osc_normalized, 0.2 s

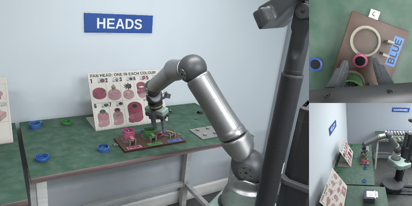R 547 -184 51, -7 -25 -97, -100 4 6, 48. Base. Camera -229 933 644, 56 -76 -32, -79 -61 6

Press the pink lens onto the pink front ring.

[-0.003, -0.002, 0.000, -0.004, 0.006, 0.007, 0.13, 0.000, 0.000, 0.000]
